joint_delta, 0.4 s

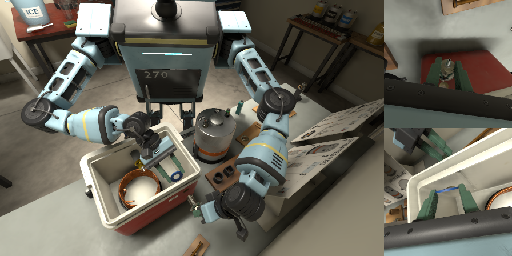R joints 85 31 -81 117 39 -58 71, 485 19 951, 49 55 -68, 45 -83 -34, 42. L joints 102 20 -97 54 118 -73 -131, 594 101 895, -17 -43 -89, 40 -85 34, 25. Torso joints 457. Base. Camera 780 22 1542, -64 9 -76, 7 100 6

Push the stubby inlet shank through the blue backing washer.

R499499500500499499501490 L501501500512500496509475 B500500500
